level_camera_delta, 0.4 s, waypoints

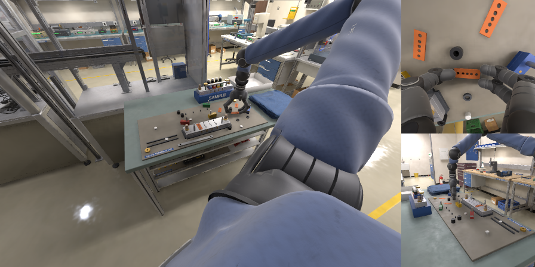R 239 563 788, 0 100 0, 100 0 3, 47, tips 0 -37 161, 15 32 160, -15 32 160. Base. Head -48 44. Camera 585, 0 70 72, 100 0 0

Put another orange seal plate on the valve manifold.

R456451461500540500485t500504499i500498500m500498499 B500500500 E500500
